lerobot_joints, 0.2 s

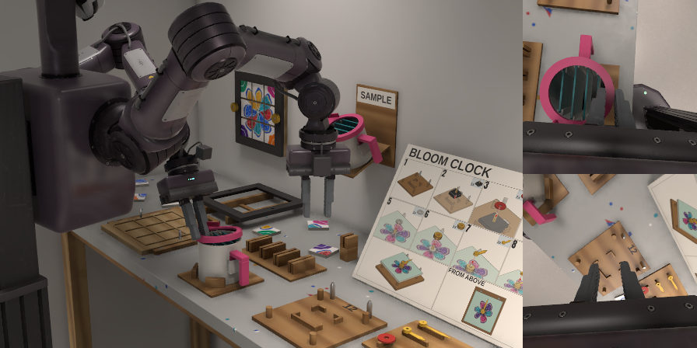R joints 22 133 -18 128 -71 36 69, 307 -426 192, 0 0 -100, 76 -65 0, 28. L joints 111 -1 -99 119 -44 3 115, 225 -192 110, -10 -47 -88, -98 18 2, 11. Torso joints 687. Base. Camera -735 -1267 652, 70 66 -28, 69 -73 0
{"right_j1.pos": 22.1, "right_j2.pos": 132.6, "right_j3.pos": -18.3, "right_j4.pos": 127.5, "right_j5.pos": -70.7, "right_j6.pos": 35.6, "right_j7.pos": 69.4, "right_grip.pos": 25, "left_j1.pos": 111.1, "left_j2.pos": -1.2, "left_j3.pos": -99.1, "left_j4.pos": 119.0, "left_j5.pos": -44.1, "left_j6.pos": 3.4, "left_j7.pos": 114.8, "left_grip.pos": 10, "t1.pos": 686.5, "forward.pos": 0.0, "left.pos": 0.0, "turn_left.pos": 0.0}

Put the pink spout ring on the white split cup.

{"right_j1.pos": 22.2, "right_j2.pos": 132.6, "right_j3.pos": -18.4, "right_j4.pos": 127.5, "right_j5.pos": -70.7, "right_j6.pos": 35.6, "right_j7.pos": 69.3, "right_grip.pos": 25, "left_j1.pos": 112.6, "left_j2.pos": -4.5, "left_j3.pos": -98.4, "left_j4.pos": 116.3, "left_j5.pos": -46.9, "left_j6.pos": 6.1, "left_j7.pos": 116.2, "left_grip.pos": 0, "t1.pos": 686.5, "forward.pos": 0.0, "left.pos": 0.0, "turn_left.pos": 0.0}
